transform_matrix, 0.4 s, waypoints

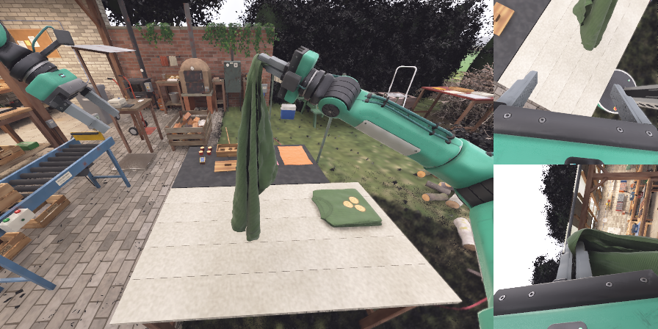R 640 -66 825, 47 82 33, 32 19 -93, 3. L 574 341 703, 20 -54 -82, -94 -35 1, 110. Base. Head -2 36. Camera 144 -3 860, 81 -3 -59, -4 -100 0
right matrix: 0.822 0.321 0.470 0.640 -0.542 0.190 0.818 -0.066 0.173 -0.928 0.330 0.825; gripper: 0.003
left matrix: 0.292 -0.936 0.196 0.574 -0.768 -0.351 -0.535 0.341 0.570 0.005 -0.822 0.703; gripper: 0.110
base: 0.000 0.000 0.000
head: -0.041 0.629

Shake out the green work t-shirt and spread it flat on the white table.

right matrix: 0.873 0.059 0.485 0.644 -0.480 0.292 0.828 -0.062 -0.093 -0.955 0.283 0.837; gripper: 0.000
left matrix: 0.291 -0.936 0.196 0.573 -0.768 -0.351 -0.535 0.341 0.570 0.005 -0.821 0.703
